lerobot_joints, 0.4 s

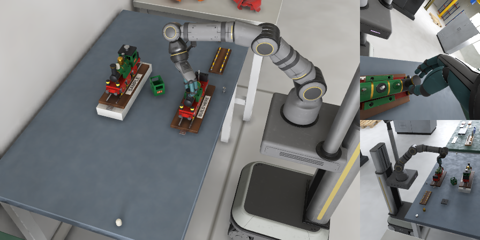R joints -17 38 -13 60 38 105 -126, 470 154 154, 0 1 -100, -69 72 0, 28, tips 13 19 105, 20 59 105, 5 60 105. Torso joints 465. Base. Camera 184 1091 1061, 22 -64 -74, -95 -32 -1
{"j1.pos": -17.1, "j2.pos": 38.3, "j3.pos": -12.7, "j4.pos": 60.3, "j5.pos": 37.6, "j6.pos": 104.8, "j7.pos": -126.3, "grip.pos": 35, "thumb_x.pos": 12.7, "thumb_y.pos": 18.6, "thumb_z.pos": 104.8, "index_x.pos": 20.4, "index_y.pos": 59.5, "index_z.pos": 105.3, "middle_x.pos": 5.0, "middle_y.pos": 59.6, "middle_z.pos": 104.9, "t1.pos": 465.4, "forward.pos": 0.0, "left.pos": 0.0, "turn_left.pos": 0.0}

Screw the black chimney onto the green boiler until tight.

{"j1.pos": -16.9, "j2.pos": 39.7, "j3.pos": -12.3, "j4.pos": 58.0, "j5.pos": 36.9, "j6.pos": 106.7, "j7.pos": -127.4, "grip.pos": 34, "thumb_x.pos": 12.8, "thumb_y.pos": 20.2, "thumb_z.pos": 104.8, "index_x.pos": 20.3, "index_y.pos": 58.5, "index_z.pos": 105.3, "middle_x.pos": 5.0, "middle_y.pos": 58.7, "middle_z.pos": 104.8, "t1.pos": 465.4, "forward.pos": 0.0, "left.pos": -0.1, "turn_left.pos": 0.0}
